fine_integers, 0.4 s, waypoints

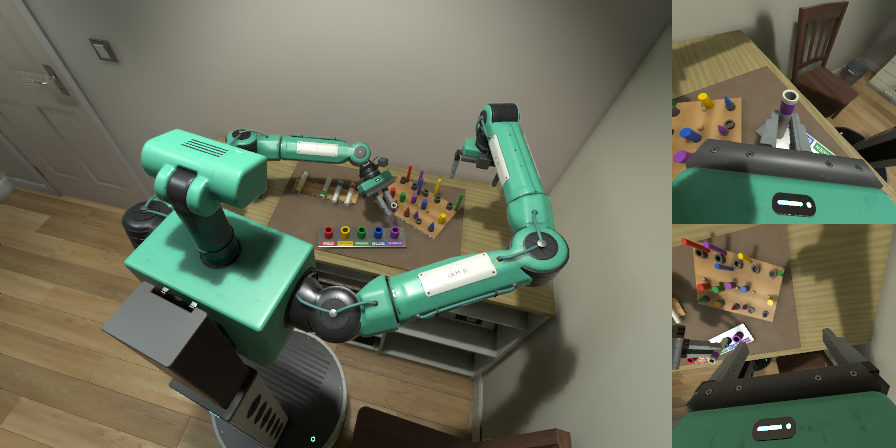R 649 -412 281, -1 0 -100, 18 -98 -1, 110. L 544 -211 138, -41 -74 -53, -86 51 -5, 17. Base. Camera -183 -379 1044, 53 27 -80, 44 -90 -1
64875,-41246,28086,-31237,-2818,79,11000,54427,-21082,13842,10653,-19335,6464,1677,0,0,0

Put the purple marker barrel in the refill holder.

64922,-41226,28162,-31234,-2817,80,11000,54106,-23125,13432,10884,-17854,6786,1266,31,-1,0
